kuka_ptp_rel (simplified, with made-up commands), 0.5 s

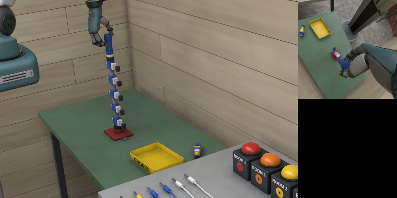R joints -31 36 98 47 -166, 535 261 1119, 57 18 -80, -76 -24 -60, 37, tips 15 20 125, 21 72 126, 3 72 127. Torso joints 832. Base. Camera -279 -1469 1600, 46 81 -37, 85 -52 -8

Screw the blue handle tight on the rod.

PTP_REL {A1 -1.52, A2 4.11, A3 -7.54, A4 3.50, A5 53.25}
GRIP(20.3)
SET_thumb({thumb_x 1.6, thumb_y 10.2, thumb_z -3.5})
SET_index({index_x -0.4, index_y -4.8, index_z -2.4})
SET_middle({middle_x 0.5, middle_y -0.4, middle_z -1.6})
